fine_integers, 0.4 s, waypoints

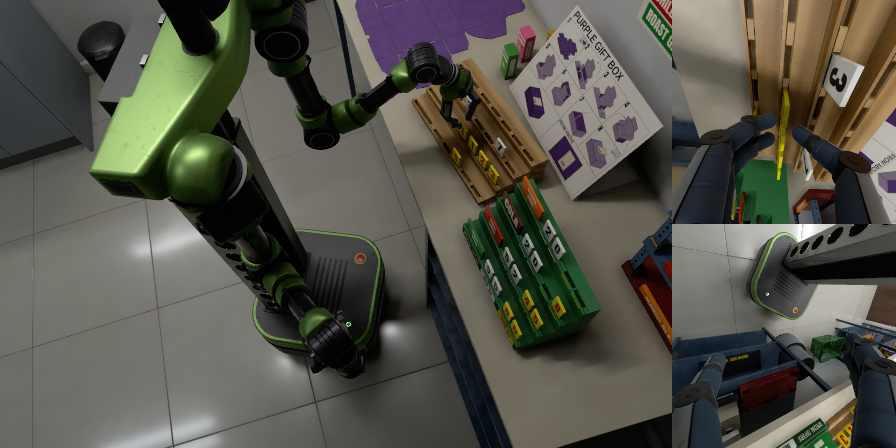R 279 -346 925, -17 46 -87, -52 71 48, 126, tips 0 -75 146, 12 74 147, -12 74 147. L 489 302 977, 22 -19 -96, 83 55 7, 17, tips 0 17 145, 12 -17 147, -12 -17 147. Base. Camera 497 -622 2210, -22 41 -89, 97 19 -15
27882,-34551,92497,8805,-28788,-7952,12610,0,-7487,14558,1151,7366,14673,-1152,7366,14673,48861,30247,97697,13578,25113,-973,1713,0,1746,14518,1152,-1674,14678,-1151,-1680,14681,0,0,0

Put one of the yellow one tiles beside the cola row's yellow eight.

27885,-34558,92493,8811,-28792,-7939,12610,0,-7483,14560,1152,7361,14675,-1151,7361,14675,48975,30304,94462,13588,25120,-955,1685,0,1754,14515,1152,-1626,14673,-1151,-1719,14681,6,-1,-3
